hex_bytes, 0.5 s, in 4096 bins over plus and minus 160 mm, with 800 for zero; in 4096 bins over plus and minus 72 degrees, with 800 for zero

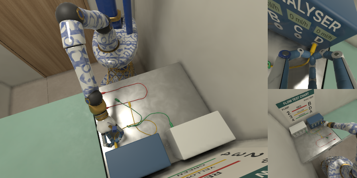R -125 687 32, 29 65 -70, -94 6 -33, 1, tips 0 -14 133, 8 6 132, -1 1 132. Base. Camera 731, -4 90 43, 100 4 0

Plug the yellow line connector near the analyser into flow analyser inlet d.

800800800800800800FFF800800800800800800800800800800800800
